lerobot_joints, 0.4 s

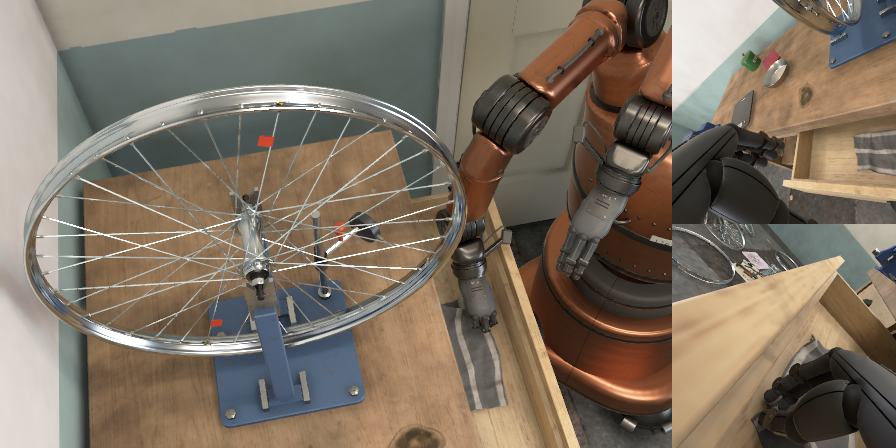R joints 3 78 -28 100 114 46 -164, 440 -159 735, -5 9 -99, 70 72 3, 4, tips 13 30 105, 20 47 105, 5 47 105, -8 34 55. L joints -87 53 -65 121 41 13 -3, 427 -43 1091, 0 0 -100, -100 0 0, 81, tips 13 10 103, 18 -89 104, 3 -89 105, -11 -90 102. Torso joints 199. Camera 1194 105 2245, -43 -35 -83, -57 82 -5
{"right_j1.pos": 2.5, "right_j2.pos": 77.9, "right_j3.pos": -28.4, "right_j4.pos": 99.6, "right_j5.pos": 114.0, "right_j6.pos": 45.8, "right_j7.pos": -164.1, "right_grip.pos": 5, "right_thumb_x.pos": 13.1, "right_thumb_y.pos": 30.2, "right_thumb_z.pos": 105.0, "right_index_x.pos": 20.1, "right_index_y.pos": 47.4, "right_index_z.pos": 105.5, "right_middle_x.pos": 5.2, "right_middle_y.pos": 46.8, "right_middle_z.pos": 105.2, "right_ring_x.pos": -8.5, "right_ring_y.pos": 33.7, "right_ring_z.pos": 55.2, "left_j1.pos": -87.1, "left_j2.pos": 52.7, "left_j3.pos": -64.9, "left_j4.pos": 121.3, "left_j5.pos": 41.5, "left_j6.pos": 12.8, "left_j7.pos": -3.0, "left_grip.pos": 100, "left_thumb_x.pos": 12.6, "left_thumb_y.pos": 10.3, "left_thumb_z.pos": 103.3, "left_index_x.pos": 17.8, "left_index_y.pos": -89.0, "left_index_z.pos": 104.3, "left_middle_x.pos": 3.4, "left_middle_y.pos": -89.5, "left_middle_z.pos": 105.3, "left_ring_x.pos": -10.6, "left_ring_y.pos": -90.1, "left_ring_z.pos": 102.1, "t1.pos": 199.1}

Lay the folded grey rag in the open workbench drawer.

{"right_j1.pos": 1.6, "right_j2.pos": 76.0, "right_j3.pos": -28.8, "right_j4.pos": 101.2, "right_j5.pos": 113.5, "right_j6.pos": 45.3, "right_j7.pos": -163.6, "right_grip.pos": 0, "right_thumb_x.pos": 13.1, "right_thumb_y.pos": 40.6, "right_thumb_z.pos": 104.4, "right_index_x.pos": 20.1, "right_index_y.pos": 40.1, "right_index_z.pos": 104.5, "right_middle_x.pos": 5.3, "right_middle_y.pos": 38.6, "right_middle_z.pos": 105.5, "right_ring_x.pos": -8.5, "right_ring_y.pos": 33.7, "right_ring_z.pos": 55.1, "left_j1.pos": -87.1, "left_j2.pos": 52.6, "left_j3.pos": -64.9, "left_j4.pos": 121.3, "left_j5.pos": 41.5, "left_j6.pos": 12.8, "left_j7.pos": -3.0, "left_grip.pos": 100, "left_thumb_x.pos": 12.6, "left_thumb_y.pos": 10.3, "left_thumb_z.pos": 103.3, "left_index_x.pos": 17.8, "left_index_y.pos": -89.0, "left_index_z.pos": 104.3, "left_middle_x.pos": 3.4, "left_middle_y.pos": -89.5, "left_middle_z.pos": 105.3, "left_ring_x.pos": -10.6, "left_ring_y.pos": -90.1, "left_ring_z.pos": 102.1, "t1.pos": 199.0}
